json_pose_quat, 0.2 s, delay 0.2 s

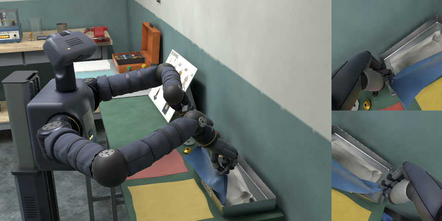R 591 -202 143, -2 3 -100, 96 27 -1, 0, tips 15 41 123, 25 49 125, 5 41 121, -10 43 56, -22 42 51. L 532 5 142, -1 -3 -100, -96 -27 2, 0, tips 17 -42 125, 25 -51 126, 6 -46 123, -10 -43 56, -22 -42 51. Base. Camera 479 -1404 843, -5 93 -37, 100 5 -2
{"right": {"position": [0.591, -0.202, 0.143], "rotation": [0.017, -0.602, -0.798, -0.006], "gripper": 0.000, "thumb": [0.015, 0.041, 0.123], "index": [0.025, 0.049, 0.125], "middle": [0.005, 0.041, 0.121], "ring": [-0.010, 0.043, 0.056], "little": [-0.022, 0.042, 0.051]}, "left": {"position": [0.532, 0.005, 0.142], "rotation": [0.015, 0.798, -0.603, 0.007], "gripper": 0.000, "thumb": [0.017, -0.042, 0.125], "index": [0.025, -0.051, 0.126], "middle": [0.006, -0.046, 0.123], "ring": [-0.010, -0.043, 0.056], "little": [-0.022, -0.042, 0.051]}, "base": [0.000, 0.000, 0.000]}

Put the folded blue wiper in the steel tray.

{"right": {"position": [0.611, -0.196, 0.137], "rotation": [0.016, -0.602, -0.798, -0.007], "thumb": [0.021, 0.080, 0.099], "index": [0.016, 0.027, 0.114], "middle": [0.003, 0.030, 0.113], "little": [-0.021, 0.041, 0.052]}, "left": {"position": [0.552, 0.011, 0.136], "rotation": [0.015, 0.798, -0.603, 0.008], "thumb": [0.022, -0.086, 0.098], "index": [0.016, -0.028, 0.114], "middle": [0.004, -0.030, 0.112], "little": [-0.021, -0.042, 0.051]}}
